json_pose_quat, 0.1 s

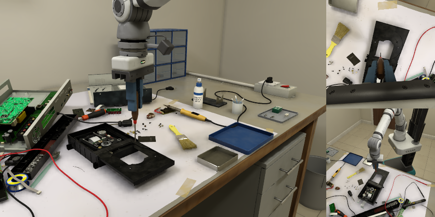R 499 455 162, 0 0 -100, -91 42 0, 15. Camera -95 372 363, 94 2 -33, 3 -100 1
{"arm": {"position": [0.499, 0.455, 0.162], "rotation": [0.001, -0.538, 0.843, -0.001], "gripper": 0.015}}

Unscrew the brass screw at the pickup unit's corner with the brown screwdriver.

{"arm": {"position": [0.519, 0.504, 0.161], "rotation": [0.002, -0.561, 0.828, 0.000], "gripper": 0.006}}
